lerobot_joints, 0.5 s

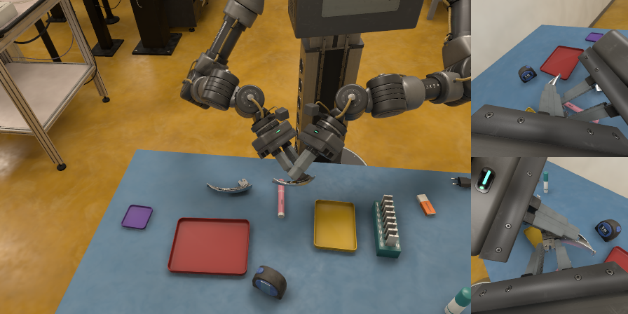R joints 18 35 -7 121 -70 -33 -125, 535 -227 126, 64 50 -58, 72 -66 22, 22. L joints 58 -5 -72 82 -29 -44 -140, 568 -239 155, 52 -67 -53, -85 -30 -44, 0. Torso joints 751. Camera 1117 -345 802, -69 -3 -72, 3 100 -8
{"right_j1.pos": 18.1, "right_j2.pos": 35.3, "right_j3.pos": -7.1, "right_j4.pos": 121.0, "right_j5.pos": -70.0, "right_j6.pos": -33.2, "right_j7.pos": -124.9, "right_grip.pos": 20, "left_j1.pos": 58.0, "left_j2.pos": -5.2, "left_j3.pos": -72.2, "left_j4.pos": 81.7, "left_j5.pos": -29.3, "left_j6.pos": -43.8, "left_j7.pos": -139.9, "left_grip.pos": 0, "t1.pos": 750.8}

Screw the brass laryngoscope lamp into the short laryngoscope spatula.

{"right_j1.pos": 18.1, "right_j2.pos": 35.3, "right_j3.pos": -7.1, "right_j4.pos": 121.0, "right_j5.pos": -70.0, "right_j6.pos": -33.2, "right_j7.pos": -124.9, "right_grip.pos": 0, "left_j1.pos": 58.7, "left_j2.pos": -5.2, "left_j3.pos": -72.3, "left_j4.pos": 79.9, "left_j5.pos": -29.0, "left_j6.pos": -42.2, "left_j7.pos": -140.3, "left_grip.pos": 0, "t1.pos": 750.8}
